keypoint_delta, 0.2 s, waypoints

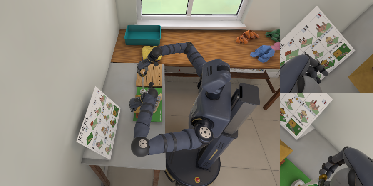R -13 961 982, -1 100 -2, -100 -1 -9, 6, tips 15 34 124, 24 55 125, 7 55 126, -10 43 56, -22 42 51. L -60 979 677, 0 100 0, 98 0 -20, 27, tips 14 -17 124, 15 -76 126, 6 -43 74, -10 -40 66, -21 -40 59. Base. Camera 1187, -3 77 64, 100 4 0

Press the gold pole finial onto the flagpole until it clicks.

R500500500495500499507500500t501514495i498492497m500493496r500500500l501499501 L500500500505500499496500501t500501500i500500500m500500500r500500500l500500500
